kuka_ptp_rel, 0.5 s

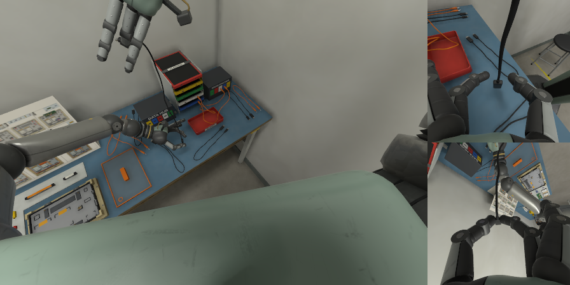R joints 143 18 -119 100 -24 36 32, 520 108 566, 13 58 -80, -97 22 0, 5, tips 0 -14 143, 23 77 145, 0 9 144, -23 86 142. L joints 65 42 -102 81 -28 35 126, 513 66 101, -11 -83 -54, -99 13 0, 32, tips 0 26 145, 23 -103 129, 0 -24 146, -23 -101 130. Torso joints 888. Base. Camera 120 -11 757, 47 -9 -88, -19 -98 0

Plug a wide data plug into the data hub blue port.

R: GRIP(0.0)
L: PTP_REL {A1 0.06, A2 0.54, A3 -0.05, A4 -0.13, A5 -0.26, A6 0.56, A7 -0.46}
L: GRIP(32.4)
